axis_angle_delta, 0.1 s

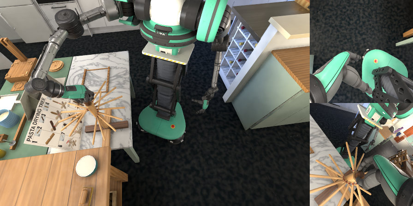R 474 -267 1122, 0 -1 -100, -79 61 0, 23, tips 15 27 124, 23 63 124, 6 68 125, -10 40 61, -21 40 55. L -1 282 657, -5 -69 -72, -48 -62 62, 96, tips 15 12 123, 21 -106 124, 4 -106 125, -13 -107 122, -28 -104 102. Base. Camera 698 232 1718, -48 -23 -85, -39 92 -3

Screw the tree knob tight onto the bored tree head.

right position: -0.1 0.1 0.0; rotation: 0.01 -0.03 -1.00 23.4; gripper: 0.8; thumb: 0.1 1.5 -0.3; index: -0.1 -0.4 -0.1; middle: 0.0 -1.0 -0.3; ring: 0.0 0.0 -0.2; little: 0.0 0.0 -0.2
left position: 0.0 0.0 0.0; thumb: 0.0 0.0 0.0; index: 0.0 0.0 0.0; middle: 0.0 0.0 0.0
base: 0.0 0.0 0.0
